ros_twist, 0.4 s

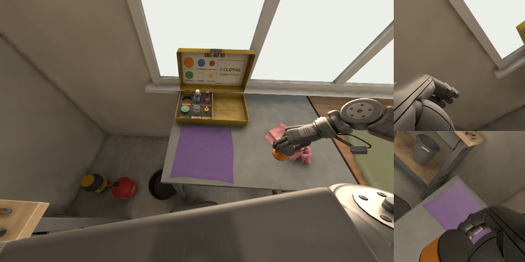R 281 -359 164, 0 0 -100, 17 99 0, 48, tips 13 8 104, 20 69 106, 5 69 105, -9 35 49, -18 34 44. L 446 351 565, 0 0 -100, -100 0 0, 81, tips 13 10 103, 18 -89 104, 3 -90 105, -11 -90 102, -24 -88 86. Base. Head -9 56. Camera 122 -12 596, 55 -8 -83, -15 -99 0

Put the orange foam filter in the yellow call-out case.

right_twist: {linear: {x: 0.000, y: 0.001, z: 0.000}, angular: {x: 0.00, y: 0.00, z: 0.00}}
right_gripper: {position: 0.032}
right_thumb: {thumb_x: 0.000, thumb_y: 0.000, thumb_z: 0.000}
right_index: {index_x: 0.000, index_y: 0.000, index_z: 0.000}
right_middle: {middle_x: 0.000, middle_y: 0.000, middle_z: 0.000}
right_ring: {ring_x: 0.000, ring_y: 0.000, ring_z: 0.000}
right_little: {little_x: 0.000, little_y: 0.000, little_z: 0.000}
left_twist: {linear: {x: 0.000, y: 0.002, z: -0.001}, angular: {x: 0.00, y: 0.00, z: 0.00}}
left_gripper: {position: 0.081}
left_thumb: {thumb_x: 0.000, thumb_y: 0.000, thumb_z: 0.000}
left_index: {index_x: 0.000, index_y: 0.000, index_z: 0.000}
left_middle: {middle_x: 0.000, middle_y: 0.000, middle_z: 0.000}
left_ring: {ring_x: 0.000, ring_y: 0.000, ring_z: 0.000}
left_little: {little_x: 0.000, little_y: 0.000, little_z: 0.000}
cmd_vel: {linear: {x: 0.000, y: -0.003}, angular: {z: 0.454}}
head: {pan: 0.00, tilt: 0.00}
